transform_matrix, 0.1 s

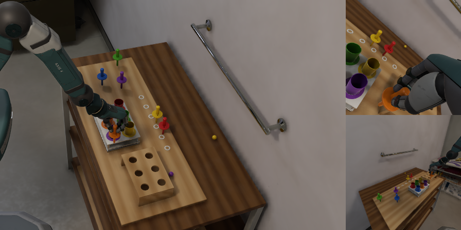R 502 116 985, 0 0 -100, 97 22 0, 6, tips 15 36 125, 24 57 126, 7 58 125. Base. Camera 488 -1052 2302, 13 68 -72, 99 -7 10
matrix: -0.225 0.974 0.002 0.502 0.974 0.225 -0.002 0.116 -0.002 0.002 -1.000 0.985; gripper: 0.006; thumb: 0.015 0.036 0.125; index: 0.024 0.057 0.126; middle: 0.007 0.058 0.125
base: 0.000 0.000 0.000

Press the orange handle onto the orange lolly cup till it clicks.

matrix: -0.334 0.943 0.002 0.493 0.943 0.334 -0.002 0.169 -0.002 0.002 -1.000 1.000; gripper: 0.000; thumb: 0.015 0.043 0.123; index: 0.023 0.054 0.124; middle: 0.006 0.054 0.124
